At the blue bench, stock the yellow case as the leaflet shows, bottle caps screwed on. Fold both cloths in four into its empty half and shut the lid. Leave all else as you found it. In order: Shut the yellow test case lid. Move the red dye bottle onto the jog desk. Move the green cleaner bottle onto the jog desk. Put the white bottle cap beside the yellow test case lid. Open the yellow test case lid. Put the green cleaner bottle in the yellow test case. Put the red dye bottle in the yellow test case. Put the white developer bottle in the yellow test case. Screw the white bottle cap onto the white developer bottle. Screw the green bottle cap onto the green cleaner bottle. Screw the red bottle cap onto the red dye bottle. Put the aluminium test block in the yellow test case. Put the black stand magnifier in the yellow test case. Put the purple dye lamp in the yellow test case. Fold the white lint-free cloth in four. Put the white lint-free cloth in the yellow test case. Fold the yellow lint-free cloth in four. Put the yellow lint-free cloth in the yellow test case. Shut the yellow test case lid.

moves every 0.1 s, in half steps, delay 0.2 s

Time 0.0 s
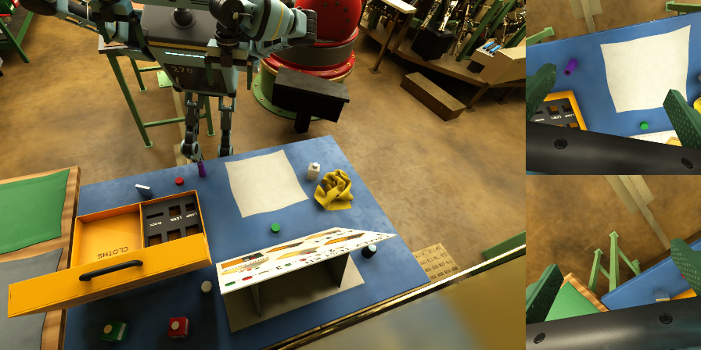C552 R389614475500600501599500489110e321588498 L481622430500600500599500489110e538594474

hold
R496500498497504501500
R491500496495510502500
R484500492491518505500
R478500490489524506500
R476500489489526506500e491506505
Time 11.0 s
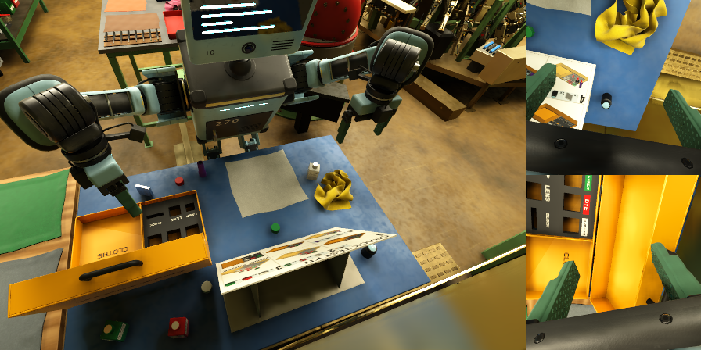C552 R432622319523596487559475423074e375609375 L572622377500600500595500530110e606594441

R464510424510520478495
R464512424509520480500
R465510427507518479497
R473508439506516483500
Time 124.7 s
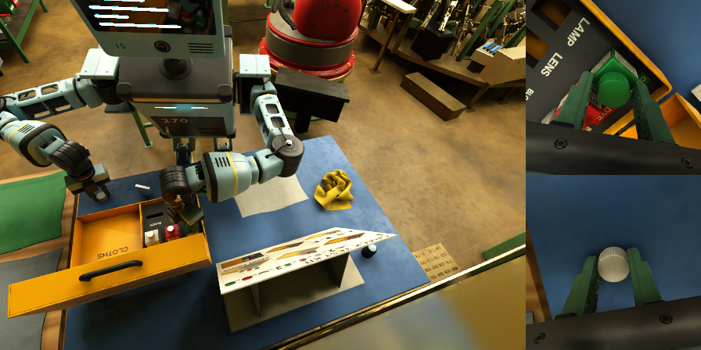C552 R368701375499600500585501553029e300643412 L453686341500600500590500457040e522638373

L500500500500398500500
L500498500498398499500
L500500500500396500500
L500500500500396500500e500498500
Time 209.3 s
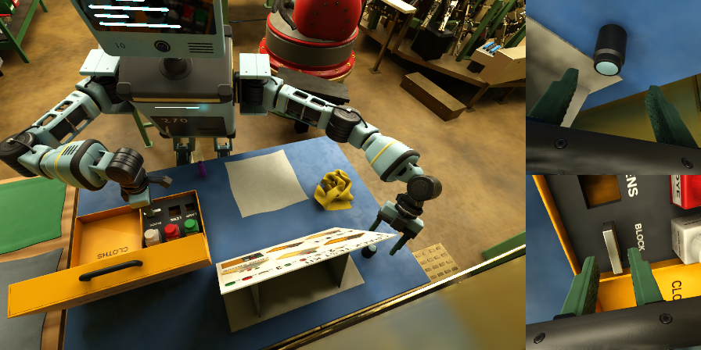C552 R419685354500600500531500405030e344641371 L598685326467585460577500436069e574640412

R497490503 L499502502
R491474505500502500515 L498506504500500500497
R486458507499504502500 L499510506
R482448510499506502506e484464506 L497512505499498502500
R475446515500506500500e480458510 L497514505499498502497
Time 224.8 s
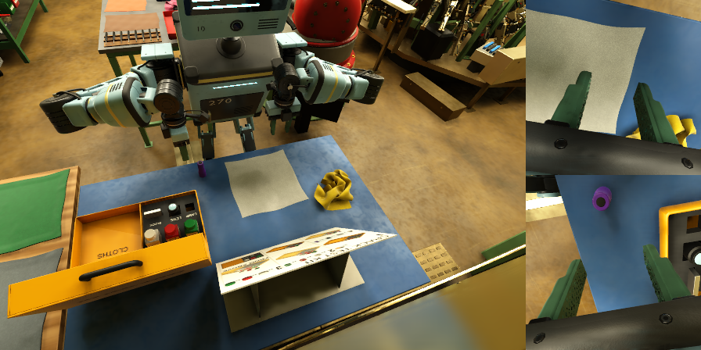C552 R444664399500600499537500407059e369627399 L527665429500600499596500529044e599627449

hold
hold
hold
hold
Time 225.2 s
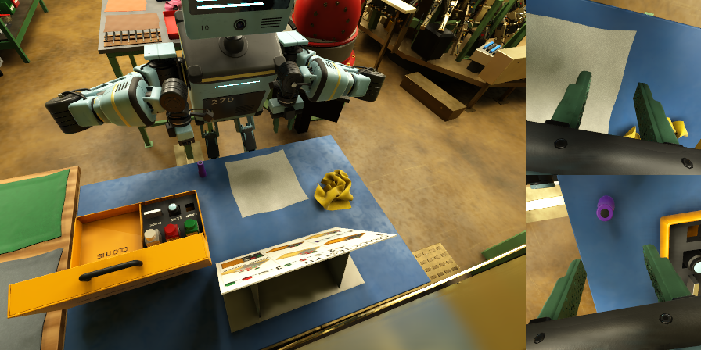C552 R445664399500600500538500407059e370627399 L527665429501600500596500529044e599627449

hold
hold
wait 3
R509510504500502500500
R517522510500506500497
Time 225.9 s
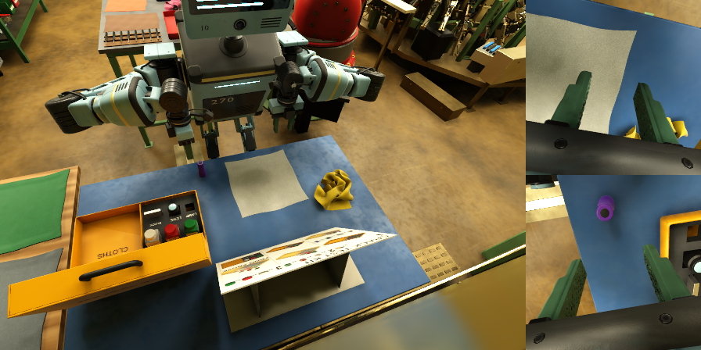C552 R445664399500600499538500407059e370627399 L528665429501600499596500529044e599627449

R524532515500508500500
R527540517500508500496
R523546513501506498500
R512548508501504498500
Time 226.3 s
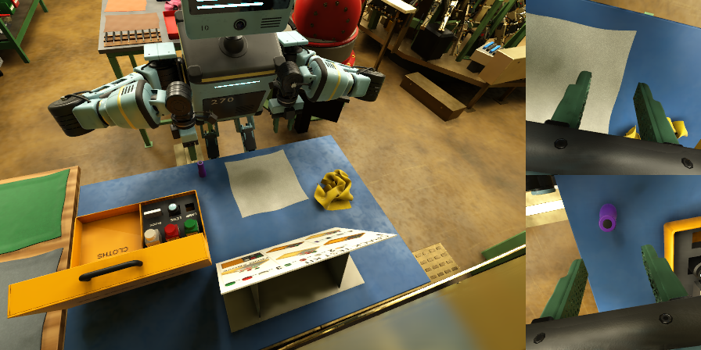C552 R449669402500600499533500406052e374629396 L528665429501600500596500529044e599627449

R505542504
R502530501
R500516500
R500506500500500500497
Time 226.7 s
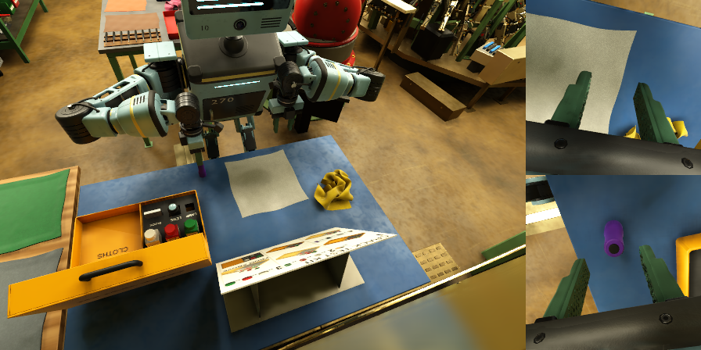C552 R452679403500600500531500405052e375634395 L528665429501600500596500529044e599627449

R500500500
hold
hold
hold
hold
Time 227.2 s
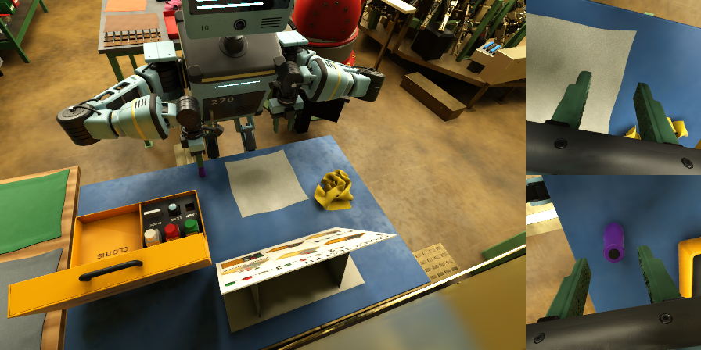C552 R452680403500600500531500405049e375634395 L528665429501600500596500529044e599627449

R500510500500500500497
R500522500
R500532500500500500495e502508501
R500536500500500500494
R500532500
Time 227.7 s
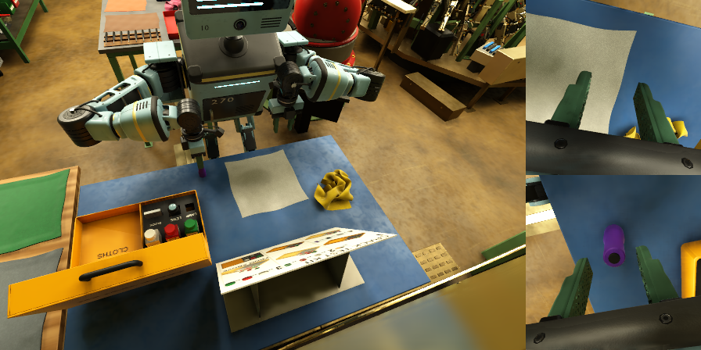C552 R452684403500600500531500405042e375636395 L528665429501600500596500529044e599627449

R500524500
R500512500
hold
hold
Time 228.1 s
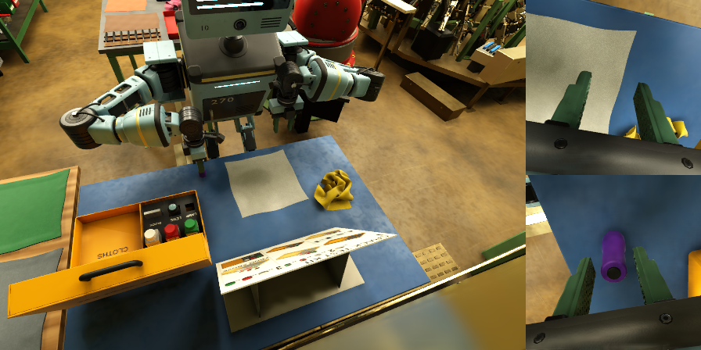C552 R452690403500600500531500405040e375638395 L528665429501600500596500529044e599627449

R500500500500500500494
hold
R500500500500500500494
R500500500500500500494
hold
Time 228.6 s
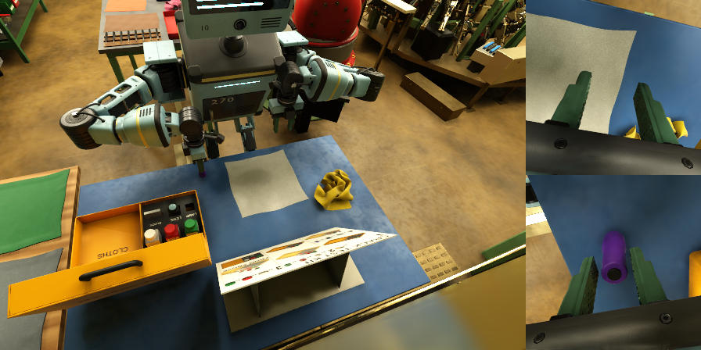C552 R452690403500600500531500405033e375638395 L528665429501600500596500529044e599627449

R500500500500500500494
hold
R500500500500500500494
hold
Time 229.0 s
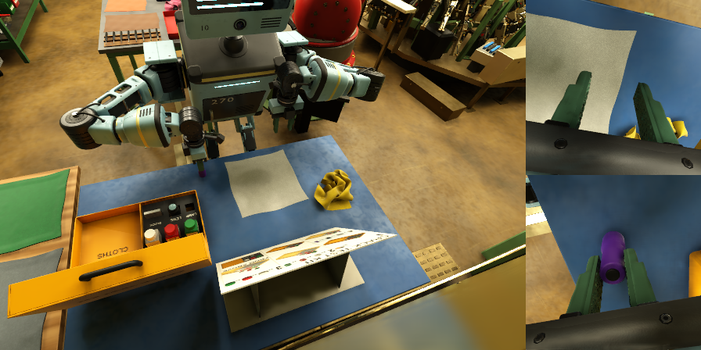C552 R452690403500600500531500405023e375638395 L528665429501600500596500529044e599627449

R500500500500500500494
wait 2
R500482500
R501464498
R501450498
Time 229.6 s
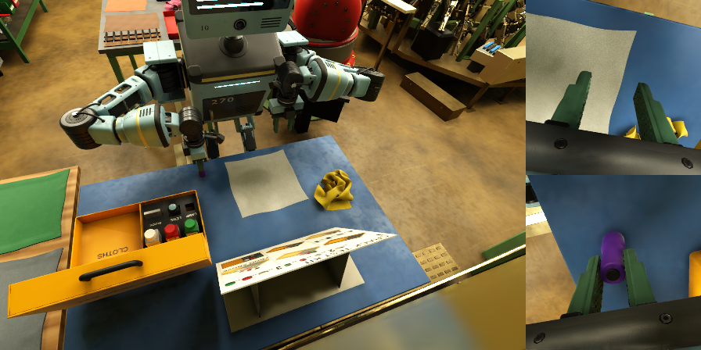C552 R452689403500600500531500405022e375638395 L528665429501600500596500529044e599627449

R501442498
R500438491
R498444481
R495464463
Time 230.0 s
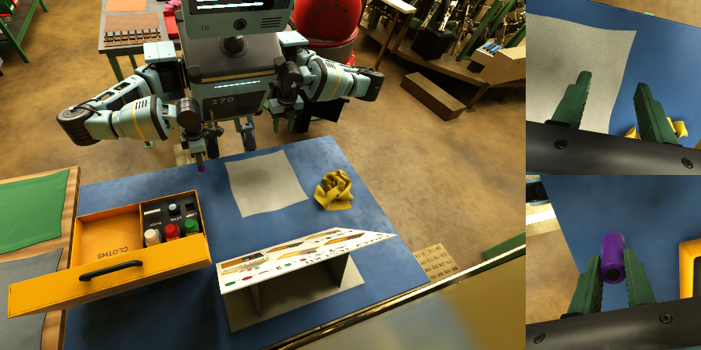C552 R452676402500600500531500405022e375632395 L528665429501600500596500529044e599627449

R493484444e496490505
R490496436
R491500434
R492500437
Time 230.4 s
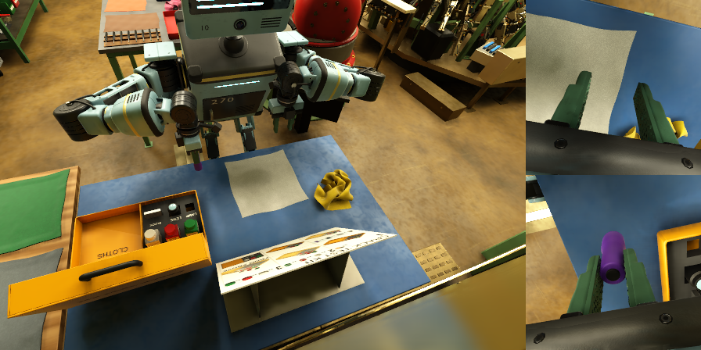C552 R450671391500600501531500405022e374630396 L528665429501600499596500529044e599626449

R492500437
R493500435497500501500
R492500437
R490500436
